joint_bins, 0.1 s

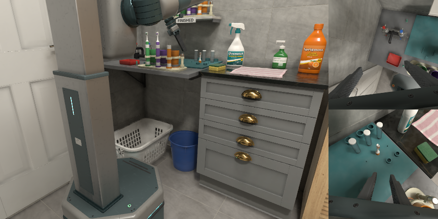R joints 108 14 -108 104 -96 94 135, 623 -91 981, 31 -37 -88, -75 -66 1, 39. L joints 158 28 -128 95 130 -103 70, 497 263 1334, 7 31 -95, 42 -87 -25, 128. Torso joints 666. Base. Camera -654 -836 1093, 76 55 -35, 58 -81 -1

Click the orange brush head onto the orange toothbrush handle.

124 127 125 115 125 125 124 79 128 128 128 128 128 128 128 255 128 128 128 128
